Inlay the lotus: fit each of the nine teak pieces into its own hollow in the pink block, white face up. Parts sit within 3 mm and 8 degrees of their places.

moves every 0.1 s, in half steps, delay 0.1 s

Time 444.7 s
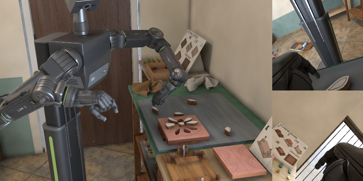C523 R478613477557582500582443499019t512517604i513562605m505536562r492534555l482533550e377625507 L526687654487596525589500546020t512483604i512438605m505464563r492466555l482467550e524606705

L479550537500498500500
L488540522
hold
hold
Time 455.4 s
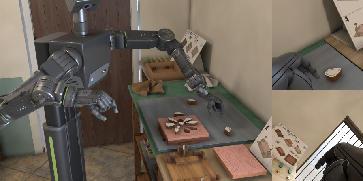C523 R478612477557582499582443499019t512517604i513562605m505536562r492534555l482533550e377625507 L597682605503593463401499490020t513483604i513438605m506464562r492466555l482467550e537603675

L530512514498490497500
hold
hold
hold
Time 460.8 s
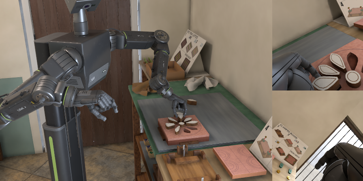C523 R478612477557582499582443499019t512517604i513562605m505536562r492534555l482533550e377625507 L552685616506595468401501485013t513478604i513443605m506463553r492464547l482465543e531608693

L499508498
L499508498497500499500
L498510501493500500500
L499512506491500501500
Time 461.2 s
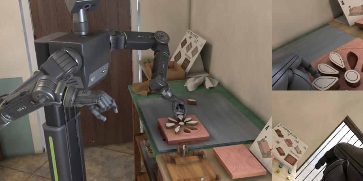C523 R478612477557582499582443499019t512517604i513562605m505536562r492534555l482533550e377625507 L552687616506595468401501484013t513478604i513443605m506463553r492464547l482465543e531609692

L500514507488500500500
L500512507489500502500
L499508506
L499504503496500501500
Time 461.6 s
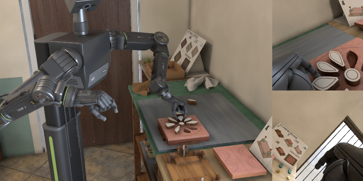C523 R478612477557582499582443499019t512517604i513562605m505536562r492534555l482533550e377625507 L552689616506593464401500483013t513478604i513443605m506463553r492464547l482465543e530610694

hold
hold
hold
Lt501492498i501508498
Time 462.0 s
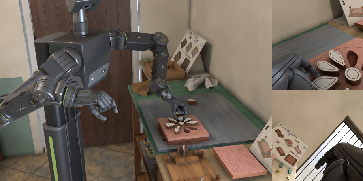C523 R478612477557582499582443499019t512517604i513562605m505536562r492534555l482533550e377625507 L552689616506592462401499483013t513478604i513443605m506463553r492464547l482465543e529611694

Lt500497499i500503499
Lt500501500i500499500
Lt500501500i500498500
Lt500502500i500498500
Lt500502500i500498500
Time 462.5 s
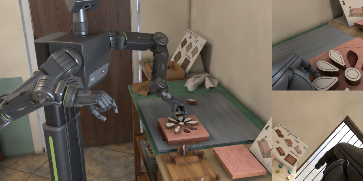C523 R478612477557582499582443499019t512517604i513562605m505536562r492534555l482533550e377625507 L553689616506592462401499483016t513480604i513441605m506463553r492464547l482465543e529611694

Lt500505500i500495500m500500501r500500501l500500501
Li500496500m500501505r500501504l500501503
Lm500500505r500501503
Lm500500505r500501506l501501504
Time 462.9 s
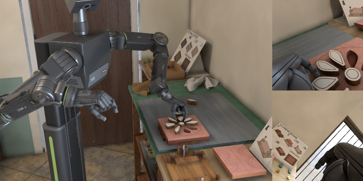C523 R478612477557582499582443499019t512517604i513562605m505536562r492534555l482533550e377625507 L553689616506592462401499483022t512484604i513437605m506463556r492465550l482466545e529611694

L499494503m499500505l500500503
L498478501r500501504
L499458506
L503450519503494501500m500500501l501501502
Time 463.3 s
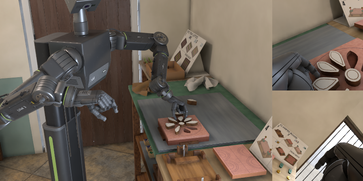C523 R478613477557582499582443499019t512517604i513562605m505536562r492534555l482533550e377625507 L552687617506592462401499483023t512485604i513436605m505464562r492466555l482466548e529610695

L511452543506488501500e487464532
L522464581511480502500e475464550
L532476615518472505500e464468562
L539484641523464506500e455472570
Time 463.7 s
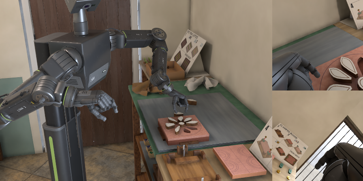C523 R478613477558582500582442499019t512517604i513562605m505536562r492534555l482533550e377625507 L555681626508594467403499475023t512485604i513436605m505464562r492466555l482467550e526605702

L542490656524460508500e449478569
L544494662525458510500e449478564
L545498664524458511500
L546500663525458512500
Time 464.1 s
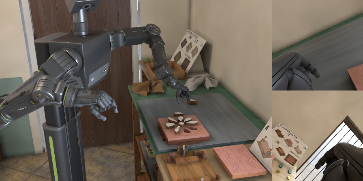C523 R478612477558582499582442499019t512517604i513562605m505536562r492534555l482533550e377625507 L562680650509598480410499456023t512485604i513436605m505464562r492466555l482467550e518601712

L546502663525458512500
L546506663523458514500
L545510657521460515500
L537518634518466512500e489494512
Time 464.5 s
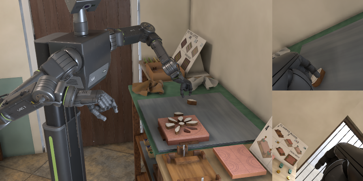C523 R478612477558582499582442499019t512517604i513562605m505536562r492534555l482533550e377625507 L568680672505600492420499439023t512485604i513436605m505464562r492466555l482467550e513601718

L529522603514474510500e498496501
L517518563509484506500
hold
L503504515503496501500
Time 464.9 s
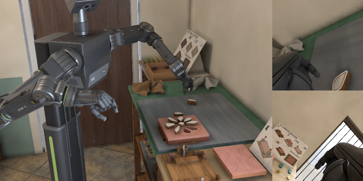C523 R479612477557582499582443499019t512517604i513562605m505536562r492534555l482533550e377625507 L573684688500600499430499429023t512485604i513436605m505464562r492466555l482467550e511601719

hold
L499500503
hold
hold
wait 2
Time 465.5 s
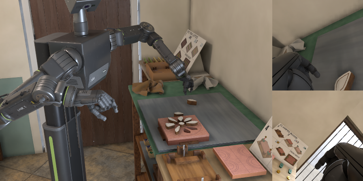C523 R478612477557582499582443499019t512517604i513562605m505536562r492534555l482533550e377625507 L573684688500600500430500428023t512485604i513436605m505464562r492466555l482467550e511601719

L499500498
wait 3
L498498501
hold
hold
L507518493
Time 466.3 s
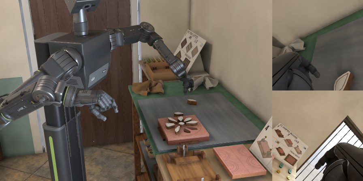C523 R478612477557582499582443499019t512517604i513562605m505536562r492534555l482533550e377625507 L573684688500600500430500428023t512485604i513436605m505464562r492466555l482467550e512601718

L515536486
L519552481
L517556482
L511548488
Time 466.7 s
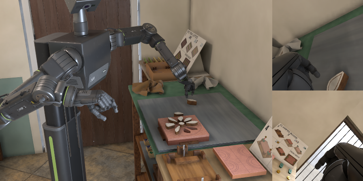C523 R478612477557582499582443499019t512517604i513562605m505536562r492534555l482533550e377625507 L576690686500600500430500428023t512485604i513436605m505464562r492466555l482467550e516603714

L505538492e516526480
L501522497
hold
hold
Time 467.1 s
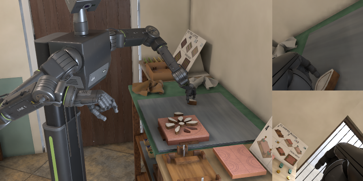C523 R478612477557582499582443499019t512517604i513562605m505536562r492534555l482533550e377625507 L576695685500600500430500428023t512485604i513436605m505464562r492466555l482467550e518605712

hold
hold
Lt500497500i499502500
Lt500492500i499508500
Lt500488500i500511500
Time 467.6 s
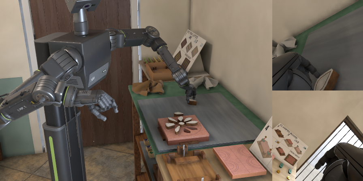C523 R478612477557582499582443499019t512517604i513562605m505536562r492534555l482533550e377625507 L577695685500600500430500428020t513483604i512438605m505464562r492466555l482467550e518606712

Lt500497500i500503500
Lt501492498i501508498m500500498r500499498l500500498
Lt501489497i502511497m500500497r500500497
L498496501
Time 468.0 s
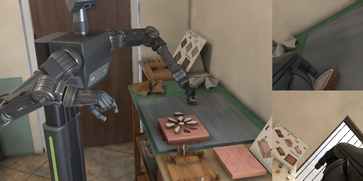C523 R478612477557582499582443499019t512517604i513562605m505536562r492534555l482533550e377625507 L576695685500600500430500428012t513477604i513443605m505464561r492466554l482467549e518606712

L498476501m500500497r500500498l501500498
L497450499m500500497r500500498
L497424488498512501500r500500498l501500498
L495412470498530504500m500500497r500500498l500500498
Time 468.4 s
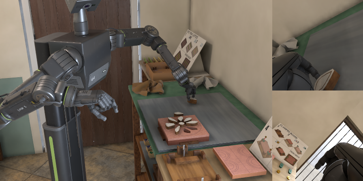C523 R478612477557582499582443499019t512517604i513562605m505536562r492534555l482533550e377625507 L577691685500600500430500429011t513477604i513444605m505463557r492466552l483467547e517605713

L492420441495558508500
L489440414496584512500m500500498r499500498l500500498
L488462393497602514500e498484504
L489478383497614514500t502490497m500499498r500499498l500499499e508484495
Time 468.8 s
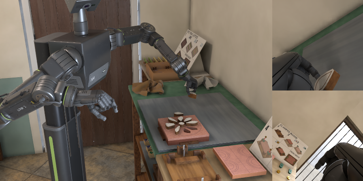C523 R478612477558582499582442499019t512517604i513562605m505536562r492534555l482533550e377625507 L575680673494600499409494459011t512477604i513444605m505463555r492467549l482467544e513601717

L487486377499618513500e521484481
L486492376500620512500
L483494375502620511500
L483496375504620507500r499499499l500499499
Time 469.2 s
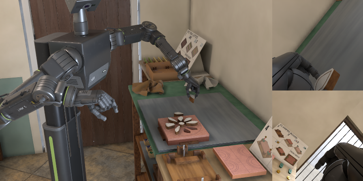C523 R478612477557582499582443499019t512517604i513562605m505536562r492534555l482533550e377625507 L573678655488599505403487519011t513477604i513444605m505462553r492466548l482466544e517598714

L483498375502620503500
L483498375501622502500
L483498375499622498500
L481498376497620495500
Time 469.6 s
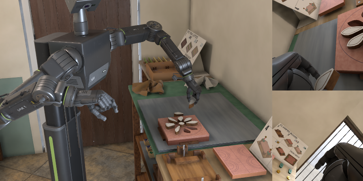C523 R478612477557582499582443499019t512517604i513562605m505536562r492534555l482533550e377625507 L571678636492599514433484573011t513477604i513444605m505462553r491465547l482465543e524597705

L481500376494620494500
L483500378491620494500
L483502378488620496500
L483502378484620498500
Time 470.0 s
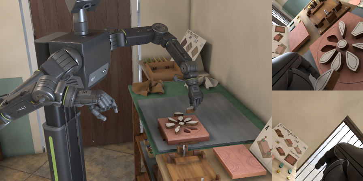C523 R478612477557582499582443499019t512517604i513562605m505536562r492534555l482533550e377625507 L569678620502599514481486597011t513477604i513444605m505462553r491465547l482465543e530598696

L483504378484618501500
L481506383482614502500
L484512403483596504500
L486518428488574503500
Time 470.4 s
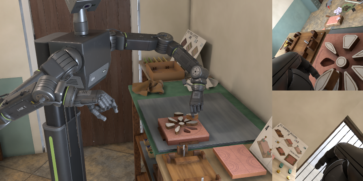C523 R478613477557582499582443499019t512517604i513562605m505536562r492534555l482533550e377625507 L567679599507600502547495588011t513477604i513444605m505462553r491465547l482465543e536610675

L491524456491546501500
L494530480
L496528493e501516473
L498524501
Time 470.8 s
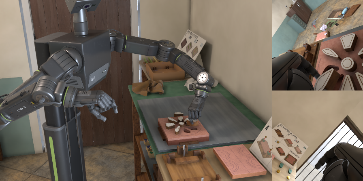C523 R478613477557582499582443499019t512517604i513562605m505536562r492534555l482533550e377625507 L566683593506600497563498577011t513477604i513444605m505462553r491465547l482465543e537615666

hold
hold
L499502503500500500500
hold
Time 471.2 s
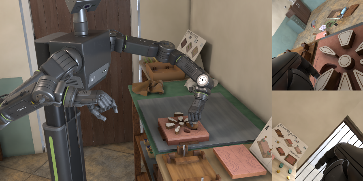C523 R478613477557582499582443499019t512517604i513562605m505536562r492534555l482533550e377625507 L566685593507600497564498577011t513477604i513444605m505462553r491465547l482465543e537616665

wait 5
L498498504
hold
hold
hold
hold
L498498501498496504500
L498500501497492507500
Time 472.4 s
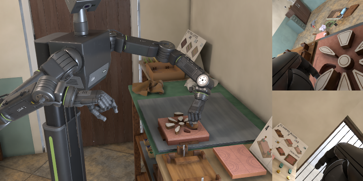C523 R478613477557582499582443499019t512517604i513562605m505536562r492534555l482533550e377625507 L566685594506600497564498577011t513477604i513444605m505462553r491465547l482465543e537616665

L498504501
L498508504
L498510504
L496508505
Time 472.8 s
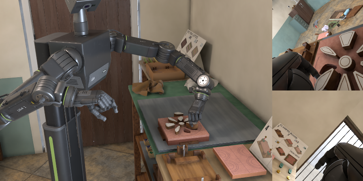C523 R478612477557582499582443499019t512517604i513562605m505536562r492534555l482533550e377625507 L566686593504600496561501579011t513477604i513444605m505462553r491465547l482465543e536617665

L498508504502500503500
L498510501503500508500
L500512500505500511500
L502514499505500511500
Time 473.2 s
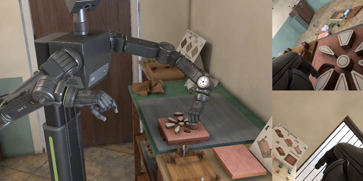C523 R478612477557582499582443499019t512517604i513562605m505536562r492534555l482533550e377625507 L565687594502600497561501579011t513477604i513444605m505462553r491465547l482465543e536618665

hold
hold
hold
hold
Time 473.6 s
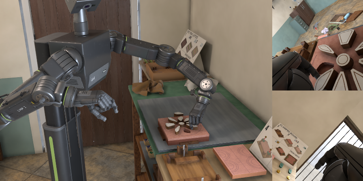C523 R478613477557582499582443499019t512517604i513562605m505536562r492534555l482533550e377625507 L566689593497600499561503579011t513477604i513444605m505462553r491465547l482465543e536619661

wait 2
Lt500495499i500505499
Lt499500500i500501500
Lt500501500i500499500
Lt500502500i500498500
